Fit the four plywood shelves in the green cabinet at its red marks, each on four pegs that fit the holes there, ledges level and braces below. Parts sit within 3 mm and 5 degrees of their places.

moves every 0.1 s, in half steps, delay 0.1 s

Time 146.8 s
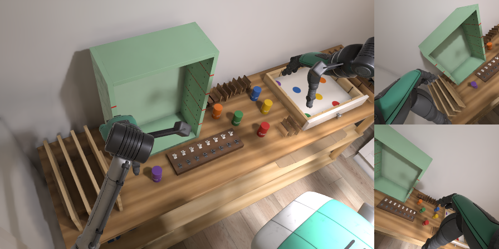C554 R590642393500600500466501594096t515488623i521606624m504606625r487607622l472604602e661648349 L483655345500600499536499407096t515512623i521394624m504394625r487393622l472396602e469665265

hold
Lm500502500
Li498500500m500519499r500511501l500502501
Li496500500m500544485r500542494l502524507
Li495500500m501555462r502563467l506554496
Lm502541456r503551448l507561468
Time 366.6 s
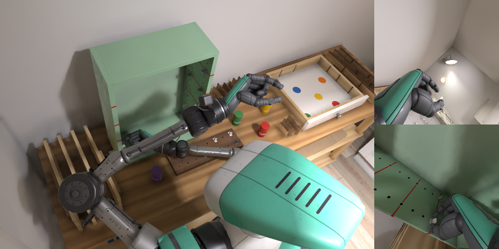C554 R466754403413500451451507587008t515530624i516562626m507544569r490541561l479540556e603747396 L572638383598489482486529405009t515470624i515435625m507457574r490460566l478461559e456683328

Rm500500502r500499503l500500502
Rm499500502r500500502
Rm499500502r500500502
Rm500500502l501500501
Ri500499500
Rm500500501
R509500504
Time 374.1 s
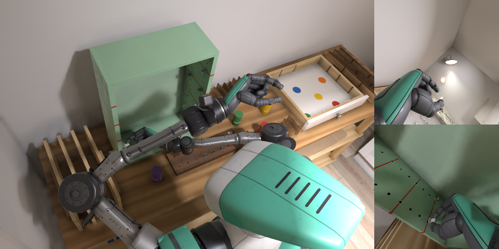C554 R471754405413519455455505589002t515534624i516558626m506544569r490541562l478540555e606729408 L572638383598489482486529405009t515470624i515435625m507457574r490460566l478461559e456683328

hold
R501500498
hold
hold
R498498496
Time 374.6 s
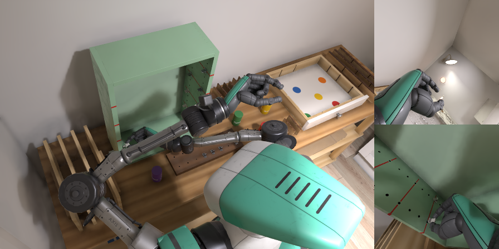C554 R471754405413519455455507589002t515534624i516558626m506544569r490541562l478540555e606727409 L572638383598489482486529405009t515470624i515435625m507457574r490460566l478461559e456683328

R494496494e491484506
R493496496
R495496497
hold
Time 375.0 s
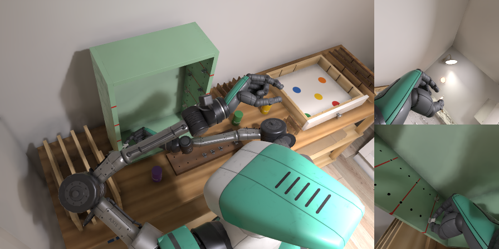C554 R470754405413519455455507589002t515534624i516558626m506544569r490541562l478540555e605725409 L572638383598489482486529405009t515470624i515435625m507457574r490460566l478461559e456683328

hold
R500500500
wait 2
R497500501
R494502501e492488502
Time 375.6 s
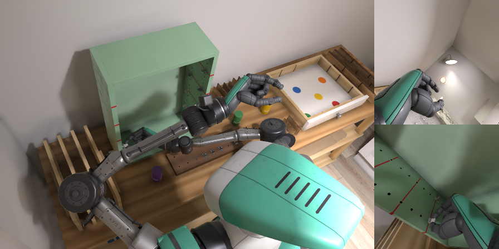C554 R470754404413519455455507589002t515534624i516558626m506544569r490541562l478540555e604725409 L572638383598489482486529405009t515470624i515435625m507457574r490460566l478461559e456683328

hold
Rt502504499m500500499r500500499
R499502497
R499502497
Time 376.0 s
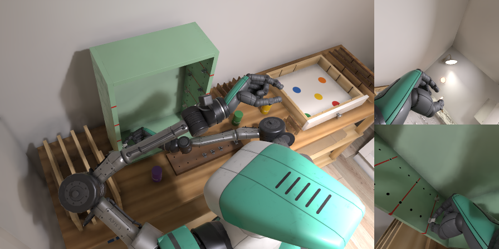C554 R469754405413519455455507589002t516534624i516558626m506544568r490541561l478540555e603723410 L572638383598489482486529405009t515470624i515435625m507457574r490460566l478461559e456683328

R498502499
R497500501
hold
R501496498
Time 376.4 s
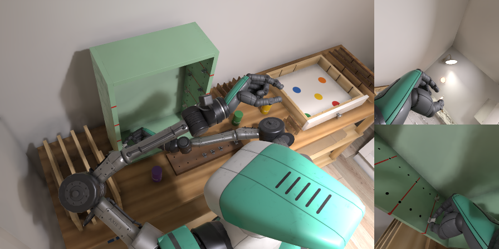C554 R469754405413519455455507589002t517534624i516558626m506544568r490541561l478540555e603724409 L572638383598489482486529405009t515470624i515435625m507457574r490460566l478461559e456683328

R499498497
hold
hold
hold
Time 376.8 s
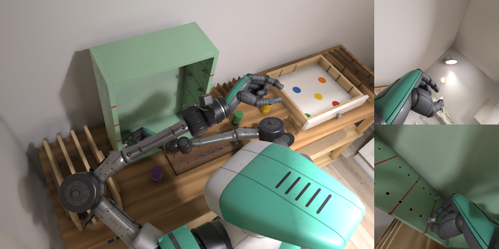C554 R469754404413519455455507589002t517534624i516558626m506544568r490541561l478540555e603724409 L572638383598489482486529405009t515470624i515435625m507457574r490460566l478461559e456683328

R502500501t499504499
R503498502
R504496501
R506496499
hold
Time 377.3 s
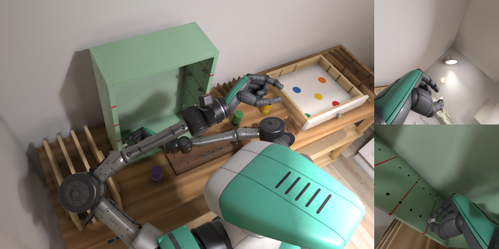C554 R469754405413519455455507589002t516534624i516558626m506544568r490541561l478540555e603723410 L572638383598489482486529405009t515470624i515435625m507457574r490460566l478461559e456683328

hold
hold
R497500501503498499500
R496502499504498501500
hold
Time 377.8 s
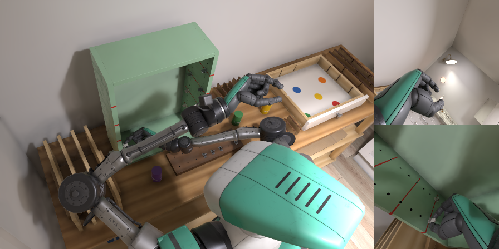C554 R469754405413520454455506589002t516534624i516558626m506544568r490541561l478540555e603723410 L572638383598489482486529405009t515470624i515435625m507457574r490460566l478461559e456683328

R497500498
hold
R498500499
hold
